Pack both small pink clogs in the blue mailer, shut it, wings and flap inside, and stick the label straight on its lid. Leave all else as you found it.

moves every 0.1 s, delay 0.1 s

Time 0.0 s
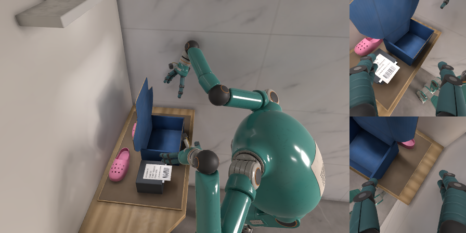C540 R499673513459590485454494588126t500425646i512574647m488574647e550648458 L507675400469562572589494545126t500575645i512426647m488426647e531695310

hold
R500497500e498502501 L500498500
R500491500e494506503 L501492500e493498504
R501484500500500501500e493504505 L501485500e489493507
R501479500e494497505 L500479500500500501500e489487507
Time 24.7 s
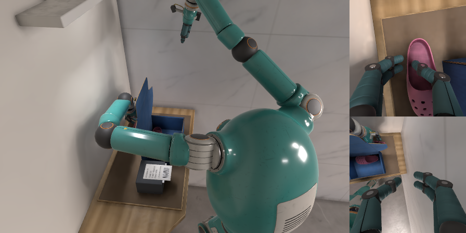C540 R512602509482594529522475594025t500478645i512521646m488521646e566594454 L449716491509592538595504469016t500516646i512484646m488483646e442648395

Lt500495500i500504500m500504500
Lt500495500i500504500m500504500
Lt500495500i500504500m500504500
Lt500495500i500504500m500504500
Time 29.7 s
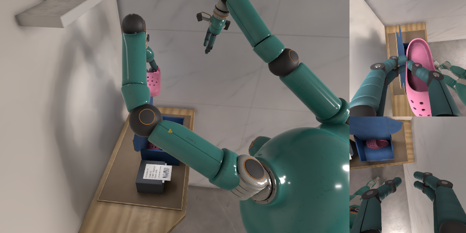C540 R535602482481594529519475595025t500478645i512521646m488521646e592594429 L474618454507592538596504473000t500505644i512492646m488492646e480608372

hold
hold
hold
hold
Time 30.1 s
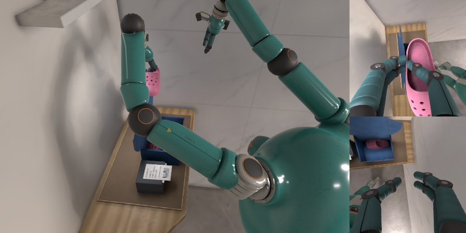C540 R535602482481594529519475595025t500478645i512521646m488521646e592593428 L474617453507592539596504473000t500505644i512492646m488492646e480608372

hold
hold
L505508501499499503500
L509519503498498506500
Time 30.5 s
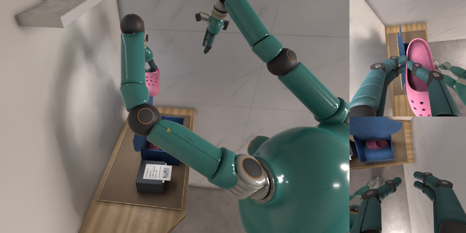C540 R535602482481594529519475595025t500478645i512521646m488521646e592593429 L474618454507592538596504473000t500505644i512492646m488492646e480608372

L514533506497497509500
L519543507496496511500
L521552507496497509500
L519556506497498507500
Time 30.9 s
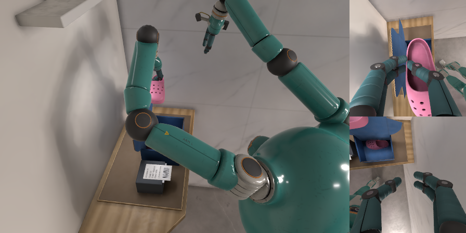C540 R535602482481594529519475595025t500478645i512521646m488521646e592593429 L480634456491594534596517478000t500505645i512492646m488492646e477614370

L515558505
L513558504500501500500
L511558504501502496500e492520494
L509558504502503493500
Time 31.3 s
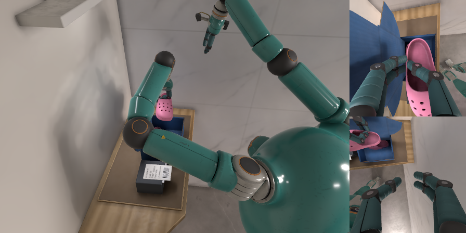C540 R535602482481594529519475595025t500478645i512521646m488521646e592593429 L486656458487594532595521478000t500505645i512492646m488492646e475620369

L508557505503505490500
L506552505504506489500
L504540504503504491500
R500501500 L502525503502502493500
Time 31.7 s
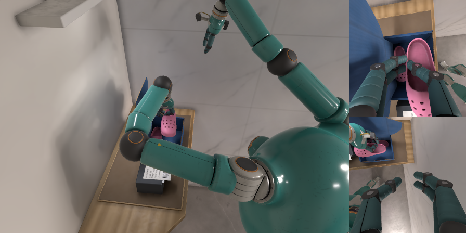C540 R535602482481594529519475595025t500478645i512521646m488521646e592594429 L490682460503593537596508472000t500505645i512492646m488492646e471633366

L501511502502501496500
L500504501
hold
hold
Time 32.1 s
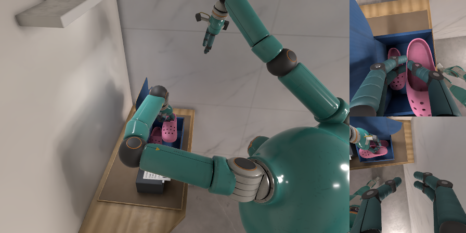C540 R535602482481594529519475595025t500478645i512521646m488521646e592594428 L491687461508592539596504471000t500505645i512492646m488492646e471635365

L501505501500501500500
L502512501
L503523501499501500500
L504530502499502500500
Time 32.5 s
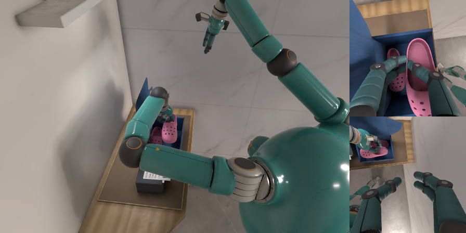C540 R535602482481594529519475595025t500478645i512521646m488521646e592594428 L491691461509592539595504470000t500505645i512492646m488492646e470637366

L503535502
L501535501
L501532500e501511502
L500527500e501508502
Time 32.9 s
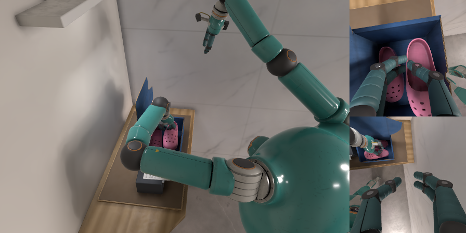C540 R535602482481594529519475595025t500478645i512521646m488521646e592594428 L493704462509592538595503468000t500505645i512492646m488492646e470642367

L500520500
L500518499500501500500
L499510501
L499509499t500480489i500517492m500518491
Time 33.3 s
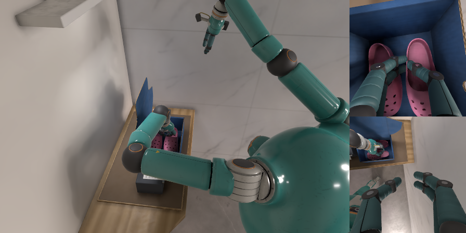C540 R535602482481594529519475595025t500478645i512521646m488521646e592594428 L493713462510592538595503468000t500505645i512492646m488492646e471646368

Lt500493497i500506498m500506498
Lt500501500i500499500m500499500
Lt500502500i500498500m500498500
L500499500t500503500i500497500m500497500
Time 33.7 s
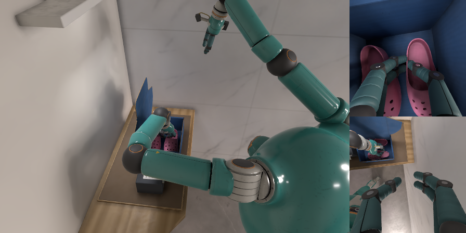C540 R535602482481594528519475595025t500478645i512521646m488521646e592594428 L493715462510592538595504468000t500507645i512491646m488491646e471647368

Lt500503499i500496499m500496499
Lt500507500i500495500m500494500
Li500498500
Li500499501m500495502
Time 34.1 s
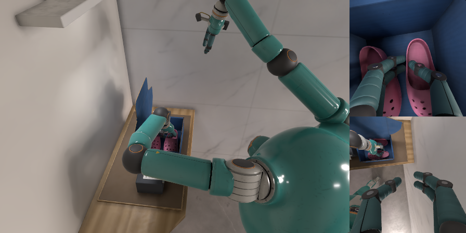C540 R535602482481594529519475595025t500478645i512521646m488521646e592594428 L493715462510592538595503468006t500511645i512487646m488488645e471647368

Lm500496501
Lm500496501
hold
hold
L499495500
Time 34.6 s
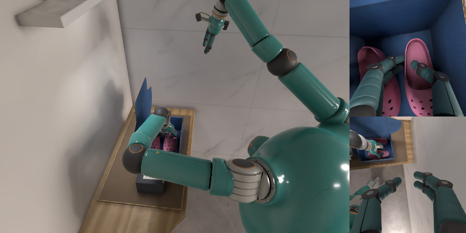C540 R535602482481594529519475595025t500478645i512521646m488521646e592594428 L493715462510592538595503468014t500515645i512486647m488483647e471647368

L499487500
L499473500m500501500
L498461499t500505500i500495500m500498500
L497449495499500501500t500509500i500491500m500495500
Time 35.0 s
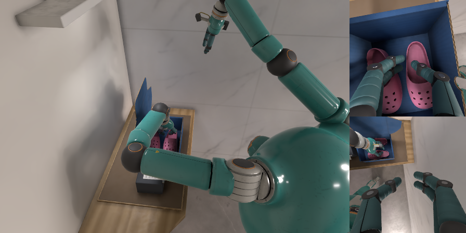C540 R535602482481594529519475595025t500478645i512521646m488521646e592594428 L492707462509592538595504468014t500516645i512486647m488482647e471644367

L498443488499500503500t500508500
L503442478497502506500
L508444468495503507500
L512447462495505506500
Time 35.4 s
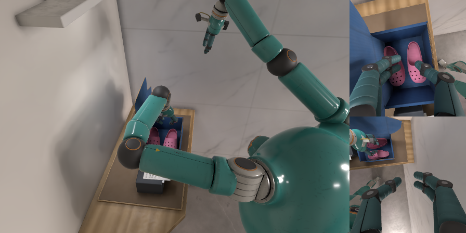C540 R535602482481594529519475595025t500478645i512521646m488521646e592594428 L492683455504593535594509466029t500524645i512477647m488478647e470633363

L515451458495506504500e503473476
L516457456495507500500e503477471
L515463457496508497500
L512474465497507496500
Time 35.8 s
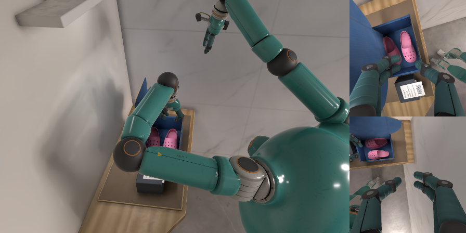C540 R535602482481594529519475595025t500478645i512521646m488521646e592594428 L499661434504596529589509456030t500524645i512477647m488477647e472621348

L508484477498504496500
L504493489
hold
L500500500
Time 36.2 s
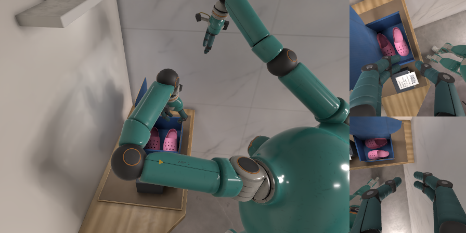C540 R535602482481594529519475595025t500478645i512521646m488521646e592594428 L501656428508596527588506452030t500524645i512477647m488477647e472619344

hold
hold
B499503507
B498508518
B497513532
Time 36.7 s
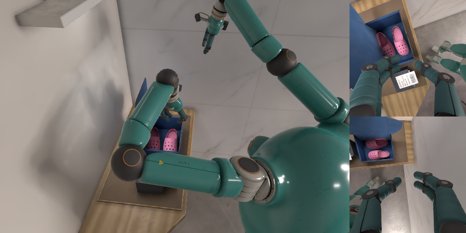C540 R533602481480594528517475595025t500478645i512521646m488521646e591594428 L500656426508596527588506454030t500524645i512477647m488477647e472619342

B496518544
B494522554
B492526563
B491528569
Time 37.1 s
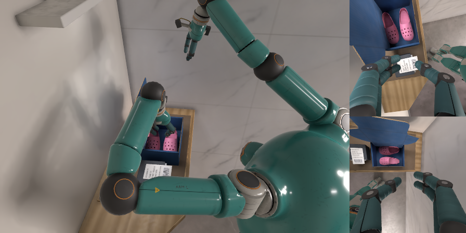C540 R508602460476594525501475597025t500478645i512521646m488521646e574594417 L484656401503596528595506469030t500524645i512477647m488477647e471619312

B491530574
B491530576
B491530575
B491529572
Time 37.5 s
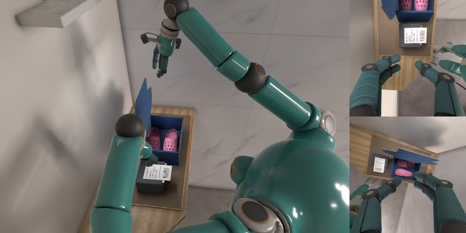C540 R481602425472594519480475595025t500478645i512521646m488521646e554594398 L471656362497596528599506491030t500524645i512477647m488477647e478619273

B492527567
B493524560
B495520550
B496516539
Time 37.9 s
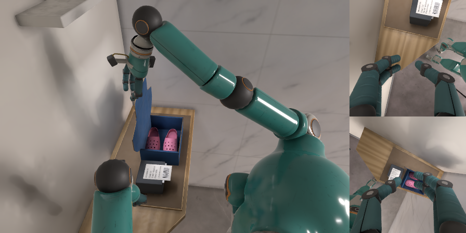C540 R465602393469594514463475589025t500478645i512521646m488521646e542594380 L467656329492596527599506509030t500524645i512477647m488477647e490619243

B497511526
B498505513
hold
hold
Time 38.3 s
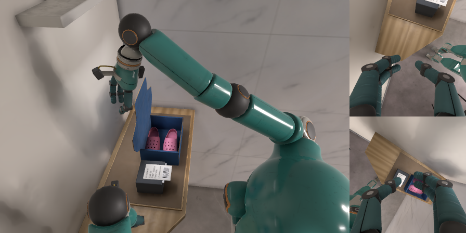C540 R462602383468594512458475587025t500478645i512521646m488521646e539594375 L467656320491596527599506514030t500524645i512477647m488477647e494619235

hold
hold
hold
hold
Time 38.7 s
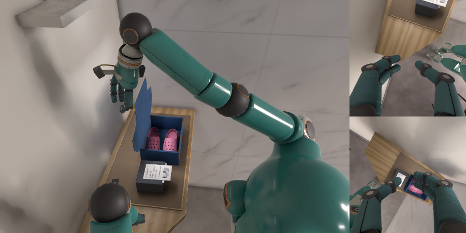C540 R462602384468594512458475587025t500478645i512521646m488521646e539594375 L467656321491596527599506514030t500524645i512477647m488477647e494619236

hold
hold
hold
hold
hold
